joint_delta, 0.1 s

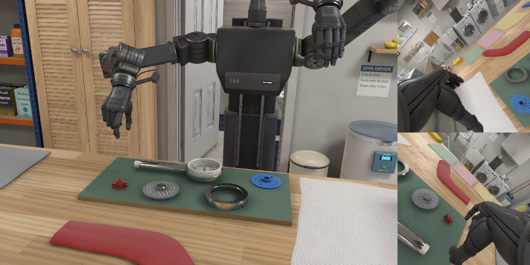R joints 69 62 -60 101 60 -73 38, 576 -317 130, -1 0 -100, 100 -2 -1, 40, tips 13 3 100, 13 74 98, 5 37 62, -9 34 55, -18 32 50. L joints 141 37 -119 98 99 -68 56, 547 153 334, 0 0 -100, -100 0 0, 81, tips 13 10 103, 18 -89 104, 3 -90 105, -11 -90 102, -24 -88 86. Torso joints 697. Camera 1423 20 446, -93 -15 -33, -17 99 2

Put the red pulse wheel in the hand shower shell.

R482428478393460555475486t500511490i500490493m500500500r500500500l500500500
